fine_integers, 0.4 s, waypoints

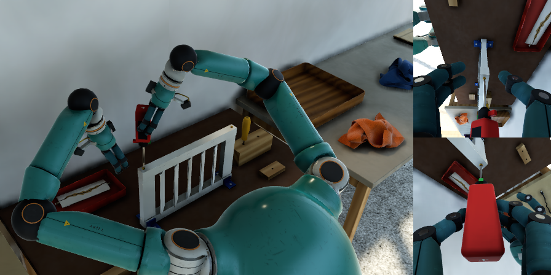R 487 87 1176, 25 36 -90, -81 58 1, 35, tips 0 -26 144, 12 26 146, -12 26 146. L 471 198 1097, 4 -31 -95, 100 8 1, 48, tips 0 33 145, 12 -32 146, -12 -32 146. Base. Camera -460 610 1935, 63 -50 -60, -59 -81 6
48678,8722,117638,-12434,24222,2977,3546,0,-2636,14416,1151,2615,14619,-1152,2625,14557,47059,19825,109707,19583,21216,-2971,4812,0,3315,14548,1151,-3218,14637,-1152,-3196,14629,0,0,0

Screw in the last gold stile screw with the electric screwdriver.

48787,8788,116334,-12490,24355,2905,2093,0,51,13375,1151,265,13849,-1151,339,13814,47141,19861,109663,19583,21220,-2983,4849,0,3394,14538,1152,-3258,14609,-1152,-3229,14634,-14,10,0
